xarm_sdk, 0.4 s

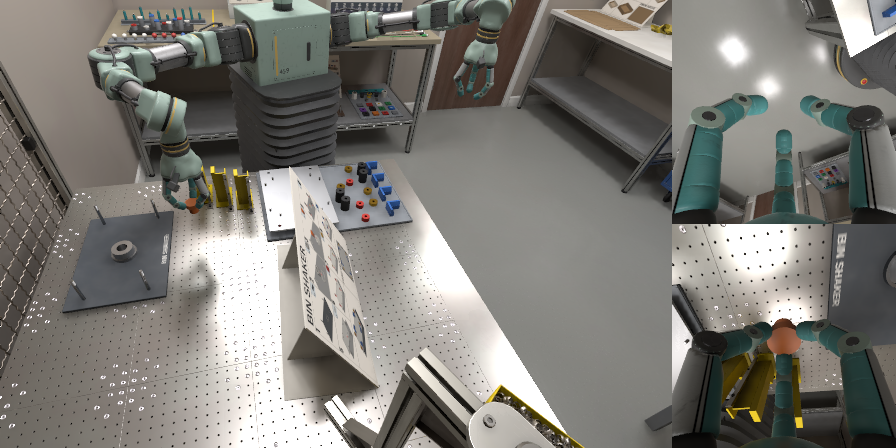R 467 -497 139, 0 1 -100, -83 -56 -1, 28, tips 0 -22 146, 19 11 147, -19 11 146. L 556 363 295, 0 0 -100, -35 -94 0, 37, tips 0 27 146, 23 -13 147, -23 -13 146. Base. Camera 1252 -613 767, -59 43 -69, 54 84 6
right.set_servo_cartesian([467.5, -497.0, 138.8, -179.5, 0.3, -55.9])
right.set_gripper_position(167)
right.move_thumb(0.0, -21.6, 146.3)
right.move_index(19.0, 10.9, 146.7)
right.move_middle(-19.3, 11.2, 146.2)
left.set_servo_cartesian([556.3, 363.1, 295.1, 179.8, 0.0, -20.5])
left.set_gripper_position(222)
left.move_thumb(0.0, 26.5, 146.2)
left.move_index(22.9, -13.3, 146.7)
left.move_middle(-23.0, -13.3, 146.2)
base.move(0.0, 0.0, 0.0)

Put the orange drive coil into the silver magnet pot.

right.set_servo_cartesian([449.8, -609.3, 101.6, -179.7, 0.1, -59.0])
right.set_gripper_position(80)
right.move_thumb(0.0, -8.3, 140.7)
right.move_index(2.6, 1.7, 138.1)
right.move_middle(-2.4, 2.2, 138.1)
left.set_servo_cartesian([556.5, 362.9, 295.1, 179.7, 0.1, -20.5])
left.move_index(22.4, -12.7, 146.5)
left.move_middle(-23.0, -13.4, 146.2)
base.move(0.0, 0.1, 0.0)
